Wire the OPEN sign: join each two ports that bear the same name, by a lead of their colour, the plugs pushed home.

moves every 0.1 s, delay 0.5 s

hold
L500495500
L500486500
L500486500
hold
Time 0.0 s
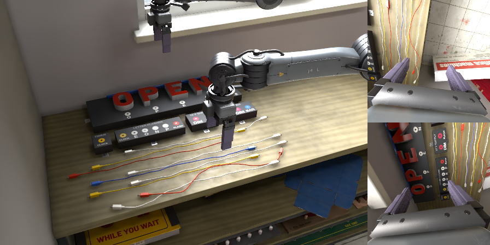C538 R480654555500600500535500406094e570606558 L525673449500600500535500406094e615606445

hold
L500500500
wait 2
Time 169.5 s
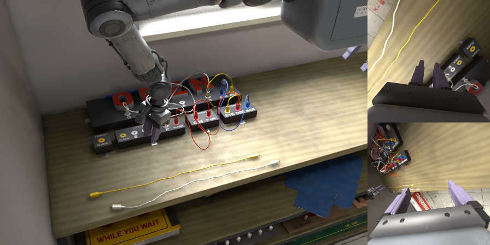C538 R658670550447585495584553512094e733601493 L471704482479598505427481566025e461575436

L489512474491513511500
L489512474492512511500
L490512473492512511500
L490512473492513511500e505521505
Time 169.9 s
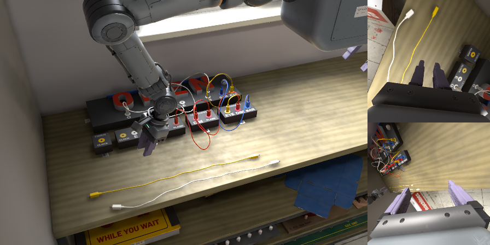C538 R658670550447585495584553512094e733601493 L466709470464593498444480580025e461579437

L489512474492513511500
L488511475492512511500
L489511473492512512500
L489511474492512511500
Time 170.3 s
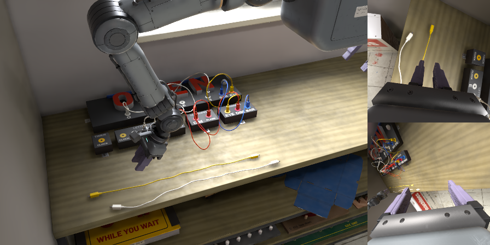C538 R658670550447585495584553512094e733601493 L461714459447585495464483592025e462585436

L491510477494510508500
L492508481496507506500
L495505489
hold
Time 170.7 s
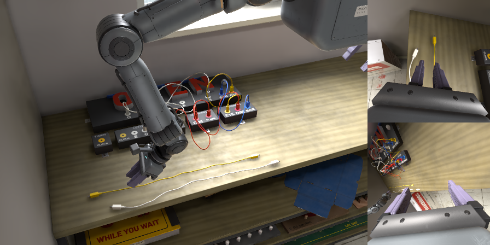C538 R658670550447585495584553512094e733600493 L457719447433575496484491598025e465594439

hold
L500500500
hold
hold
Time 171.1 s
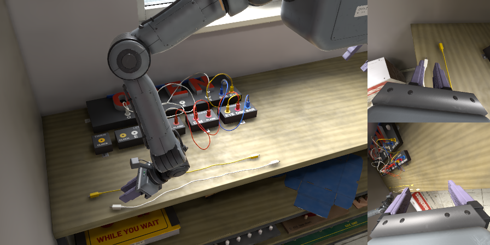C538 R658670550447585495584553512094e733600493 L452723436424565500500500600025e469605441

L494506500500500500493
L488512500500499500500
L487516499
L490517500
L495515500
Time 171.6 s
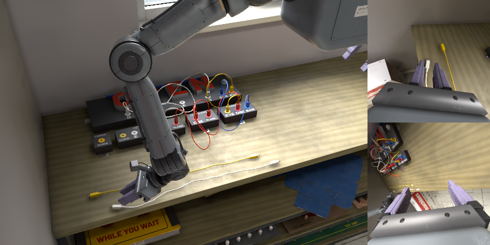C538 R658670550447585495584553512094e733601493 L452724435424564500500500600025e470606441

L498511500
L499506500
L500502500
hold
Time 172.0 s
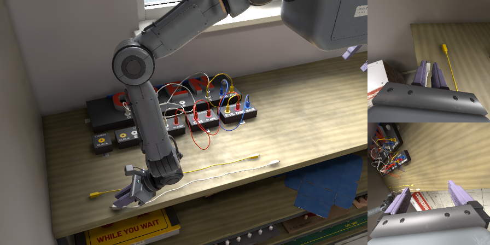C538 R658670550447585495584553512094e733601493 L447729435423564500500500600018e471608441

L501500500500500500482
hold
L500500500
hold
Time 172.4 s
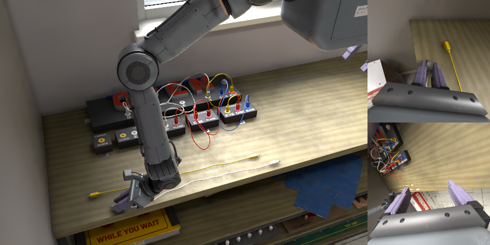C538 R658670550447585495584553512094e733601493 L446734435423564500500500600018e473611441

hold
hold
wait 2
L500488504501499499500
L500476508502498496500
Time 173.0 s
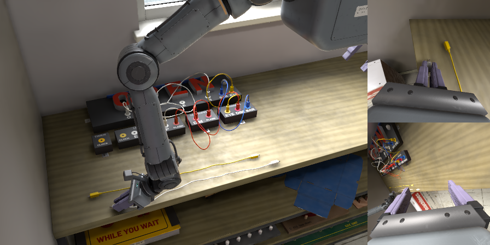C538 R658670550447585495584553512094e733601493 L446734435423564500499500600011e473611441

L498472512505496491500
L499473516508494487500
L501476520510493486500
L501480524510493485500
L502484527509494485500
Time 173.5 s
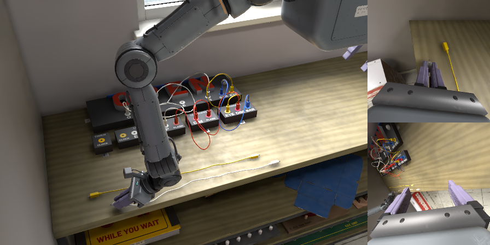C538 R658670550447585495584553512094e733601493 L447730437424566499498499600010e472609441

L501488529509494485500
L501492531509493485500
L502494531509493485500
L502496531509493485500
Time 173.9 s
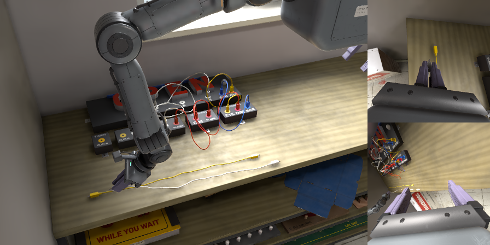C538 R658670550447585495584553512094e733601493 L447719444438578502488488599010e464591436

L502498532510493485500
L501498532509494485500
L502498532508494485500
L502498531507494484500
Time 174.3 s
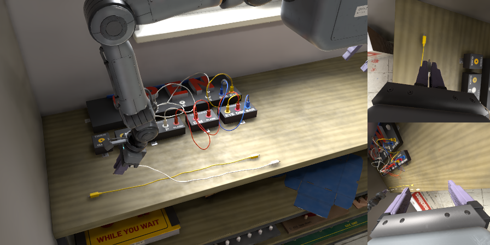C538 R658670550447585495584553512094e733601493 L447714457457590508474479594010e462577434

L502498532506494483500
L502498533506494483500
L502498532506494484500
L502498531506494484500
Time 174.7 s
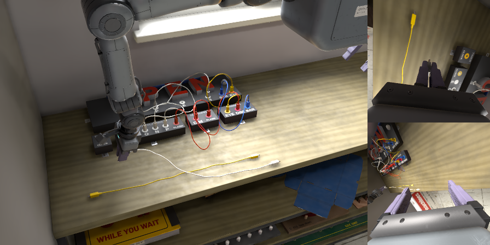C538 R658670550447585495584553512094e733601493 L448713471477596518460474588010e461574434

L502498532506494484500
L502499532506494484500
L502500533506494483500
L503503532506494483500e501519520
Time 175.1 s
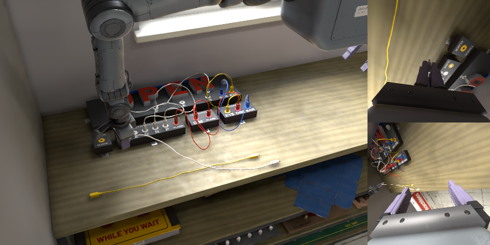C538 R658670550447585495584553512094e733601493 L449712485499596526445477581010e461576436

L503505531507494484500
L502510530507494484500
L502515526505494485500
L502517520503496491500
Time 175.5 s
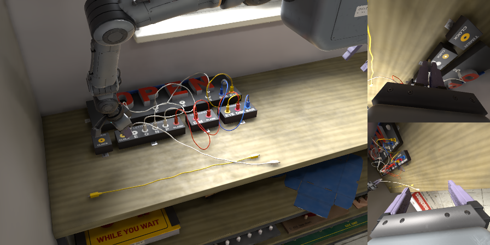C538 R658670550447585495584553512094e733601493 L450711500520591536433486573010e460581441

L501515513502498497500
L500509505
L500503500500500500500
hold
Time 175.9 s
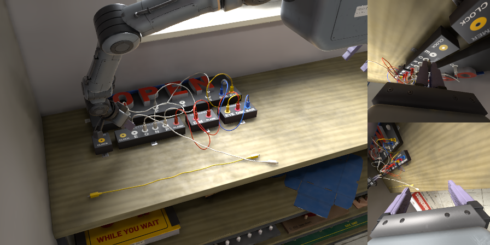C538 R658670550447585495584553512094e733601493 L451715513538580547425497566011e462592451

hold
hold
hold
L499502501
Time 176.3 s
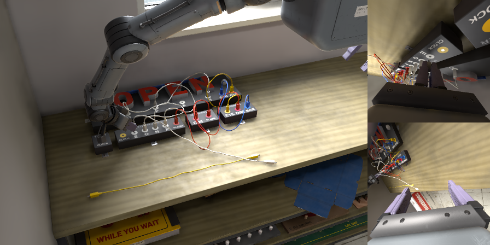C538 R658670550447585495584553512094e733601493 L451720518541577550423500564011e465602457

L499505501
L500506501
L501505500
L501506499499500500500
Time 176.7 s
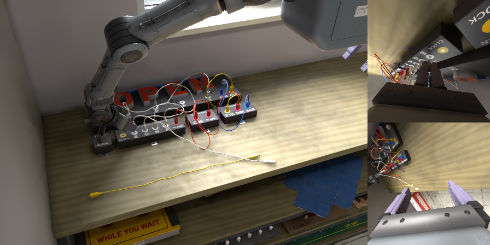C538 R658670550447585495584553512094e733601493 L451720517541577550423500564011e465602457

L502508498498500500500
L504511497497500500500
L505514497497500500500
L506516496497500500500
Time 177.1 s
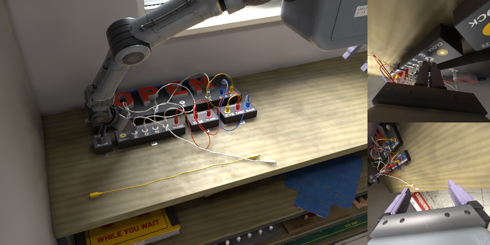C538 R658670550447585495584553512094e733601493 L451722518541577550423500564011e466604459

L507517496
L507515496496500501500
L507514496
L505509497497499502500
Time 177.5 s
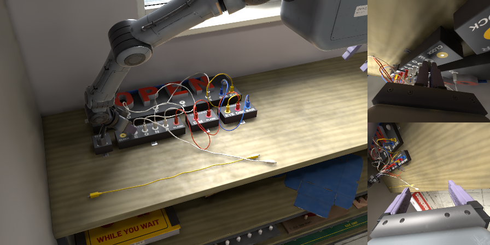C538 R657670550447585495584553512094e733600493 L451723518542577549423501564011e467605460

L502505498499499502500
L502504499499500501500
hold
hold
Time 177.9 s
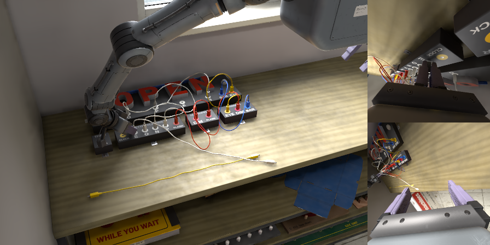C538 R657670550447585495584553512094e733600493 L451724518543576549423502564011e468607461

L501502499
L500501500500500501510
L500500500500500501506
hold
